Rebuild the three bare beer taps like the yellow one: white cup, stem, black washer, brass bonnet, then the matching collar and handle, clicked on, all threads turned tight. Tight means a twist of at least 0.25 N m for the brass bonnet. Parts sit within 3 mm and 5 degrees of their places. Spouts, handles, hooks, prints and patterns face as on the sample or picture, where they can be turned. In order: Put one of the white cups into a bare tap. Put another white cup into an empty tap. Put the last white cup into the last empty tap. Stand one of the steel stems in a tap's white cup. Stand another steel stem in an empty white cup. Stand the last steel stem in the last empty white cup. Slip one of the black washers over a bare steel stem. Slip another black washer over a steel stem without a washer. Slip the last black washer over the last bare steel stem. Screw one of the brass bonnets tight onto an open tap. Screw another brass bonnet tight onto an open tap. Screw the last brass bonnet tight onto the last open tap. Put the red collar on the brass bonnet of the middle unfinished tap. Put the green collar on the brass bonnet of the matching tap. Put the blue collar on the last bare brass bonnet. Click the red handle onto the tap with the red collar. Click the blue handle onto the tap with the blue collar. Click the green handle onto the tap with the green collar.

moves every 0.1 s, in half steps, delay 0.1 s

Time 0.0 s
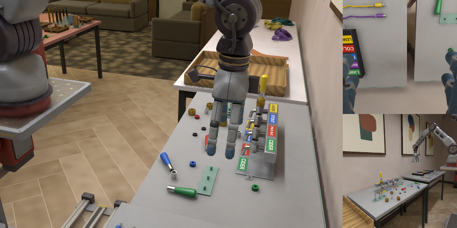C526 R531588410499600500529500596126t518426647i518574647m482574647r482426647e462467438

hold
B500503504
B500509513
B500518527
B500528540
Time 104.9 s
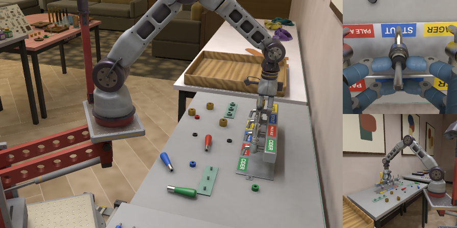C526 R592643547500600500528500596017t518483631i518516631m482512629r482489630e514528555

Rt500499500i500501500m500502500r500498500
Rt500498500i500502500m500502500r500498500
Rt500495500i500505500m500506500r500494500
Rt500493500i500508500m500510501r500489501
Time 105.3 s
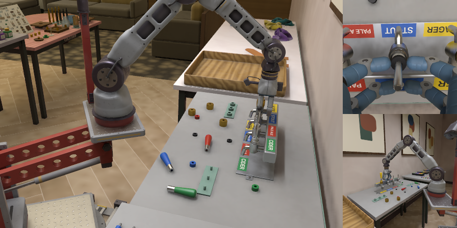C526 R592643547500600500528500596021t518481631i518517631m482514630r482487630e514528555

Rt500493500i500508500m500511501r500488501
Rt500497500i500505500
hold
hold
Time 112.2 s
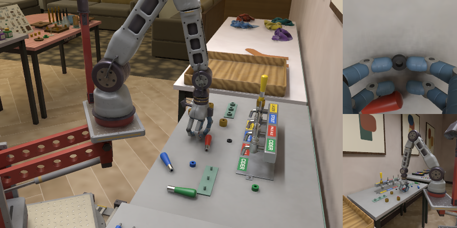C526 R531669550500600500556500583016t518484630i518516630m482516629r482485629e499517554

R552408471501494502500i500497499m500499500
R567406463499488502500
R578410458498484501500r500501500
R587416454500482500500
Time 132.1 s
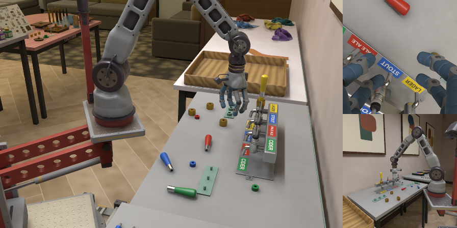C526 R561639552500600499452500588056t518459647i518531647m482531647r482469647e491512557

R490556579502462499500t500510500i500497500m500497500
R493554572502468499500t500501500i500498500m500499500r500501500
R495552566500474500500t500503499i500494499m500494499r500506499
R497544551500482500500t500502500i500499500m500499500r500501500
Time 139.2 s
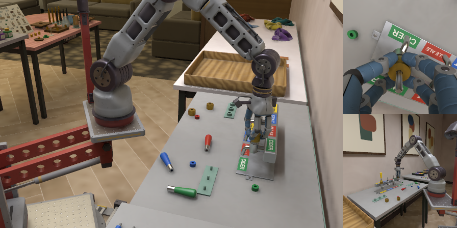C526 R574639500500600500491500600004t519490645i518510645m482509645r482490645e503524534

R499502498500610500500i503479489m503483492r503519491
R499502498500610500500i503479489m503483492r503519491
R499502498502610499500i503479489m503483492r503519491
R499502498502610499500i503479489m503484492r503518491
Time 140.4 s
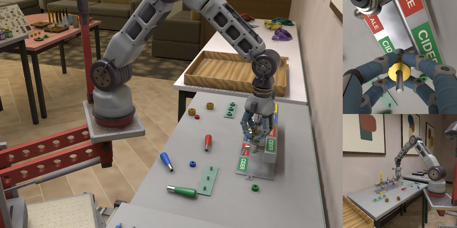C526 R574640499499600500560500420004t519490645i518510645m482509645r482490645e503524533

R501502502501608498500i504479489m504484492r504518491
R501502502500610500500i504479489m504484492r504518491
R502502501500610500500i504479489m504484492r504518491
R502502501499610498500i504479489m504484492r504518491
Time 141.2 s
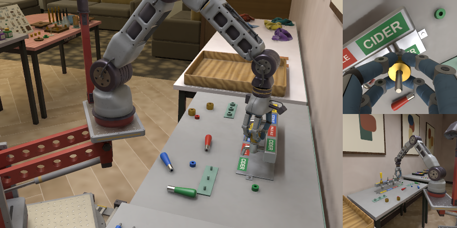C526 R574640500500600500416500446004t519490645i518510645m482509645r482490645e503524533

R502502499500610500500i504479489m504484492r504518491
R502502499499602498500i504479489m504484492r504518491
R502502499499564498500i504479489m504484492r504518491
Ri504479489m504484492r504518491
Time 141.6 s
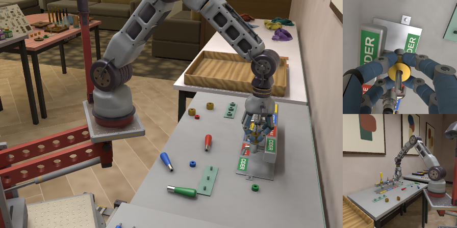C526 R574640500500600500402500520004t519490645i518510645m482509645r482490645e503524534

Ri504479489m504484492r504518491
Ri504479489m504484492r504518491
Rt498509496i503484492m503488494r503514494
R501502498500498500500t499503499i501494498m501496498r501505498
R501502498500496500500t500499500i500501500m500501500r500499500
hold
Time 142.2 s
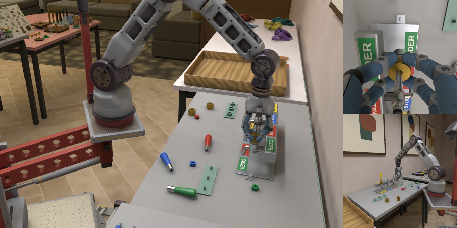C526 R574640500500600500403500523005t519490645i518511646m482510645r482489645e503524533

R502502499t500499500r500499500
Rt499498500i500500499m500501500r500499500
Rt499496500i500502500m500502500r500497500
Rt499491500i500507500m500508500r500492500
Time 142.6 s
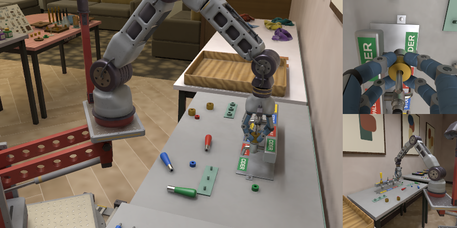C526 R574640500500600500403500523009t520488645i518513646m482511645r482488645e503524533

R499502498500492500500t499489501i500510501m500512501r500489501
R499500498498454501500i500510501m500512501r500489501
R500498500498414501500t500497501i500505501m500507501r500496501
R501498502500396500500i500501500m500501500
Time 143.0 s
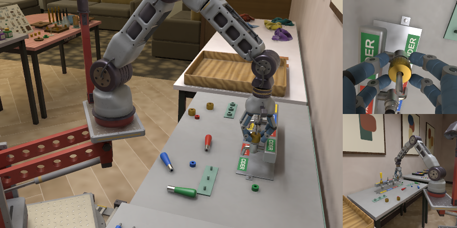C526 R574640499500600500401500489030t519477646i518523647m482524646r482477646e503524534

R500500500500390500500t500501500i500499500m500498500
R500500500500388500500
R500500500500390500500i500499500
R500498500498390501500
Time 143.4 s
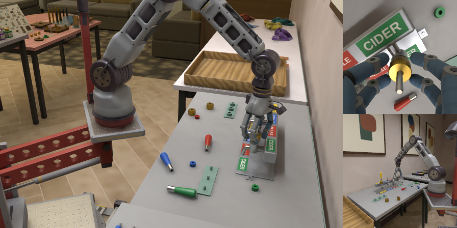C526 R574640500500600500433500426029t519478646i518523646m482522646r482478647e503524533

R500500500498390501500
R500500500500390500500
R500500500500390500500
R500500500500388500500
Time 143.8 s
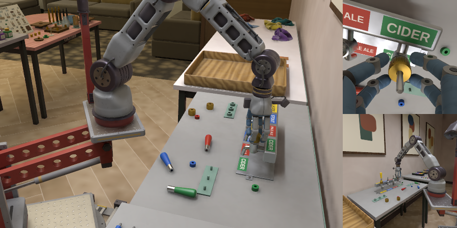C526 R574640499500600500520500402028t519478646i518522646m482522646r482478647e503524533

R500500500500388500500
R500500500498390501500
R500500500498390501500
R500500500500390500500
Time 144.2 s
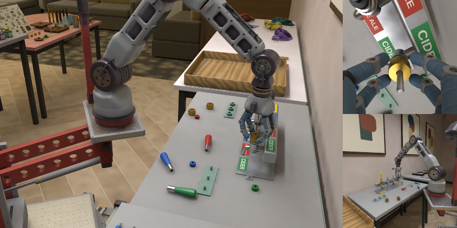C526 R574640500500600500586500450028t519478646i518522646m482522646r482478647e503524534

R500500500500390500500
R500500500498388501500
R500500500498388501500
R500500500501390502500
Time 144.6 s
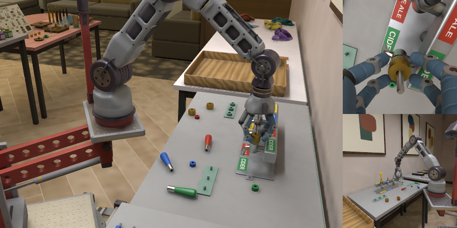C526 R574640500500600500595500531028t519478646i518522646m482522646r482478647e503524534

R500500500501390502500
R500500500498390501500
R500500500498390501500
R500500500500390500500
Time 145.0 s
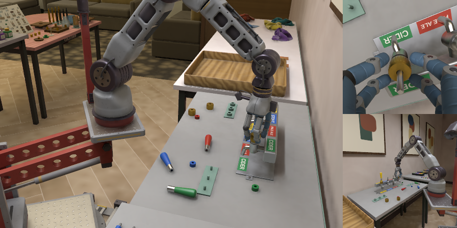C526 R574640500500600500541500591028t519478646i518522646m482522646r482478647e503524534

R500500500500388500500
R500500500500388500500
R500500500498390501500
R500500500498390501500
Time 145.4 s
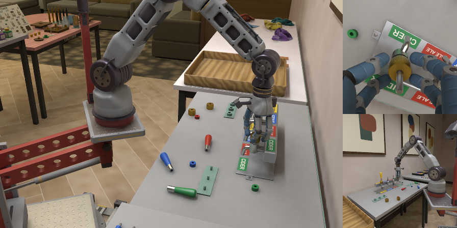C526 R574640499500600500470500595028t519478646i518522646m482522646r482478647e503524533

R500500500500396500500
R500500500500436500500
R500500500500478500500
hold
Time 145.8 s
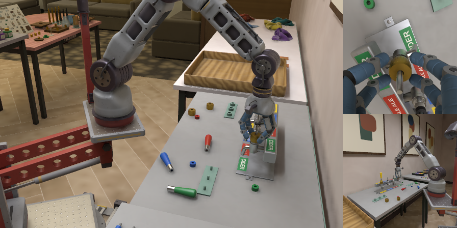C526 R574640499500600500421500562028t519478646i518522646m482522646r482478647e503524533

hold
R500500500500502500500t500501500i500499500m500499500r500502500
Rt500505500i500495500m500496500r500505500
R500500500500502500500
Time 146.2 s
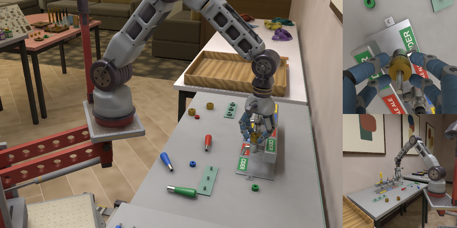C526 R574640500500600500421500562027t519478646i518522646m482521646r482479647e503524533

Rt500505500i500495500m500496500r500505500
Rt500505500i500495500m500496500r500505500
Rt500505500i500495500m500496500r500505500
Rt500505500i500495500m500496500r500505500
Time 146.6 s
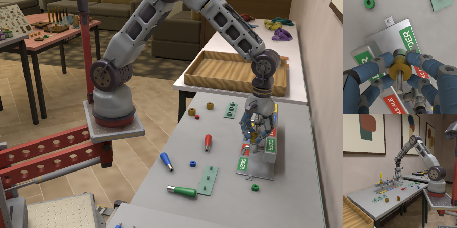C526 R574640499500600500422500562014t519485647i518516647m482516646r482485647e503524533

R500500500500508500500t500499500i500499500m500496500r500505500
R500500500500546500500t500503498i500495498m500496498r500505498
R500500500500586500500t500509496i500487494m500488495r500512494
R500500500500604500500t500513496i500483493m500485494r500515493
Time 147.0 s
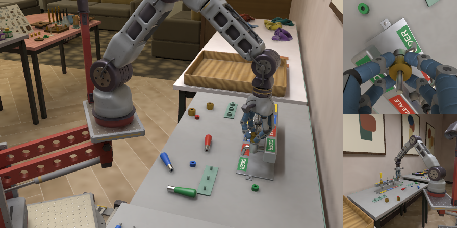C526 R574640499500600500439500579011t519487646i518514646m482514646r482488647e503524533

R500500500500608500500t500511496i500483493m500485494r500516493
R500498500502610499500t499510496i500482492m500484493r500517492
R500498500502612499500t499511495i500480491m500483492r500519491
R500498500500612500500t499512494i500480490m500482492r500520490
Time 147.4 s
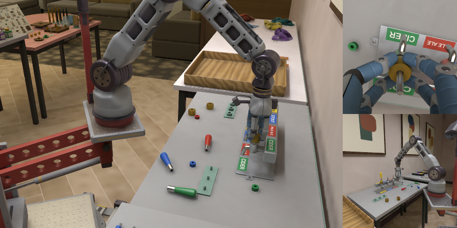C526 R574640499500600500526500596005t519490646i518511646m482511645r482490646e503524533

R500498500500610500500t499513494i500479490r500521490
R500498500500610500500
R500498500500612500500
R500498500499612498500
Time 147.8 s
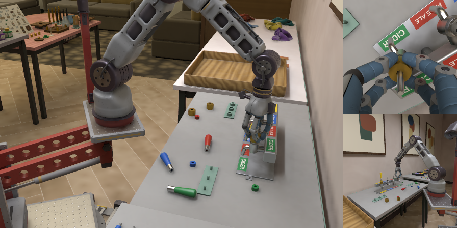C526 R574640499499600500589501545004t519491645i518511646m482511645r482490646e503524533

R500498500501610498500
R500498500502610499500
R500498500500612500500
R502498499500612500500
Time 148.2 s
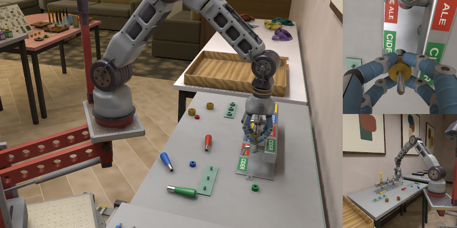C526 R574640499500600500596500474004t519491645i518511646m482511645r482490646e503524533

R502498499502610499500
R500498500501610498500
R500500500499612498500
R502500499500612500500
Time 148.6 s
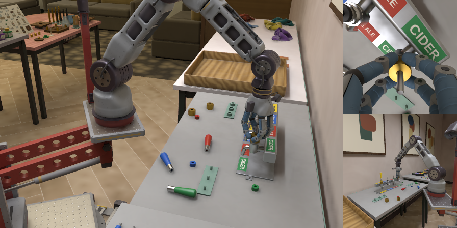C526 R574640500500600500545500411004t519491645i518511646m482511645r482490646e503524533

R502498499500610500500
R500498500499610498500
R500500500499612498500
R502500499502612499500
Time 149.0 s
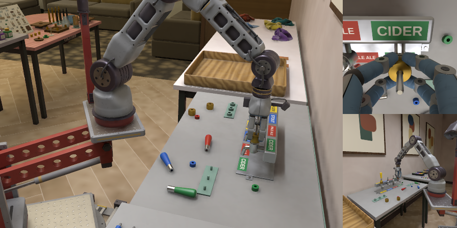C526 R574640500500600500454500411004t519491645i518511646m482510645r482490646e503524533

R502498499502610499500
R500498500500610500500
R500498500500612500500
R500498500499612498500
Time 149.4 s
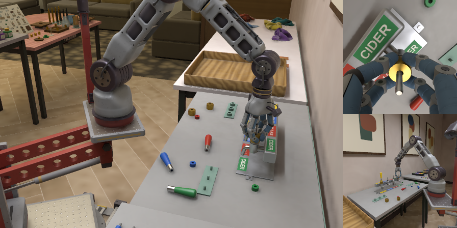C526 R574640500500600500403500475004t519491645i518511646m482511645r482490646e503524533

R500498500499604498500
R500498500500564500500
R500498500500522500500
Rt499510495i501483492m501485493r501517492
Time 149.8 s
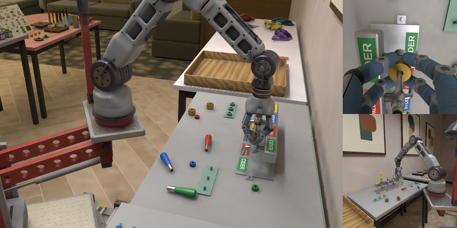C526 R574640500500600500403500524004t519491645i518511646m482511645r482490646e503524533

R500498500500500500500t499508497i501486494m501488495r501514494
Rt499506498i501489496m501491497r501510496
R500498500500498500500t500502499i500496499m500497499r500504499
Rt500500499i500500499m500500499r500500499
R500500500500498500500i500500499m500500499r500500499
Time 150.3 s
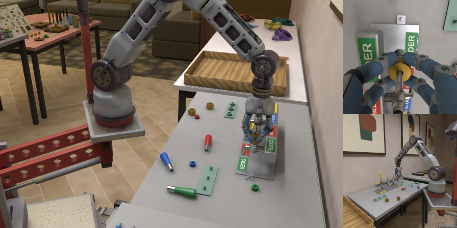C526 R574640500500600500403500523006t520490646i518512647m482512646r482489646e503524533

Rt500500499i500500499m500500499r500500499
Rt500499500m500501500r500499500
Rt500497500i500502500m500503500r500498500
Rt499492500i500507500m500508500r500492500
R500500500500492500500t499489501i500510500m500511501r500489500
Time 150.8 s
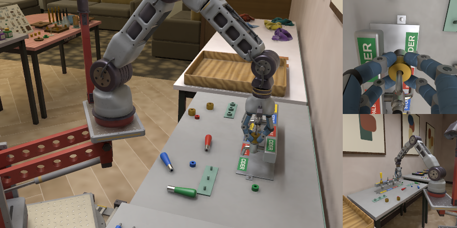C526 R574640500500600500403500523011t520487646i518514646m482514645r482486646e503524533

R500500500500456500500t499491501i500510500m500511501r500489500
R500500500500416500500t499496501i500505501m500504501r500495501
R499500498498394501500i500501500m500500501r500500501
R499500498498390501500t500501500i500498500m500498500
